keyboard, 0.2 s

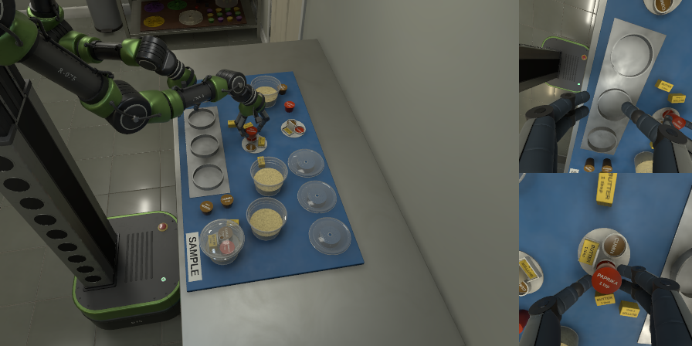R -9 925 933, 0 100 0, -93 0 -38, 32, tips 0 -25 145, 12 24 146, -12 24 146. L -227 837 941, 0 100 -1, 94 0 35, 45, tips 0 31 145, 12 -30 146, -12 -31 147. Base. Camera 985, 1 78 63, 100 -2 0

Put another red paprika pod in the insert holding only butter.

R> f8 x15 L> x1
